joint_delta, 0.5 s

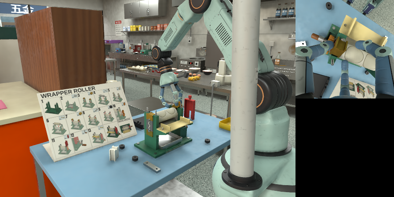R joints 8 29 98 -2 71 -96, 410 -70 192, -39 1 -92, 2 100 0, 53, tips 0 -35 147, 29 17 147, -30 17 147. Torso joints 310. Base. Camera -286 672 501, 74 -61 -27, -64 -77 0

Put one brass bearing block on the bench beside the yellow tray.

R500500500500500500487t500500500i491495500m509495500 B500500500
